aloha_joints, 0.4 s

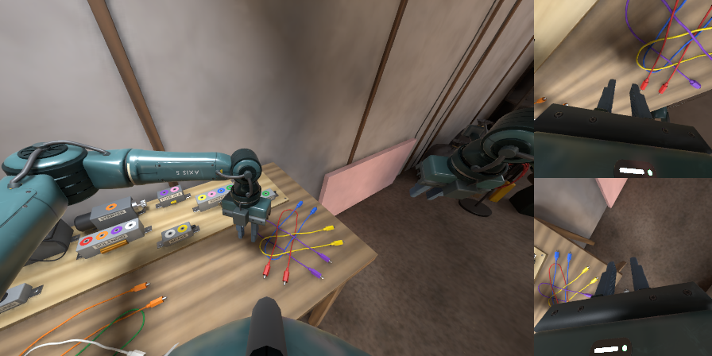R joints 83 82 -71 121 -105 86 -126, 436 -384 214, 41 -11 -91, -26 -97 0, 26. L joints 89 23 -98 100 -85 86 -121, 401 52 94, -13 3 -99, -30 -95 1, 26. Torso joints 392. Base. Head 0 38. Camera 116 0 512, 79 0 -62, 0 -100 0
[1.561, 0.398, -1.706, 1.749, -1.487, 1.496, -2.108, 0.24, 1.452, 1.435, -1.248, 2.117, -1.827, 1.493, -2.207, 0.23, 0.392, 0.000, 0.000, 0.000, -0.002, 0.664]

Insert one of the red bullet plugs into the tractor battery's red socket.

[1.496, 0.188, -1.699, 1.439, -1.290, 1.662, -2.214, 0.24, 1.452, 1.435, -1.248, 2.117, -1.826, 1.492, -2.208, 0.23, 0.392, 0.000, 0.000, 0.000, -0.001, 0.664]
